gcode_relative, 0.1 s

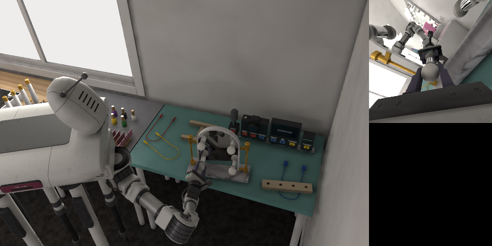R 614 202 84, 37 93 -1, 64 -26 -73, 38. Base. Camera 482 -970 1415, 4 75 -66, 99 -12 -8

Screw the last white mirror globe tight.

G91 G1 X-0.1 Y0.2 Z-0.7 A4.6 B11.9 C0.5 S34.1
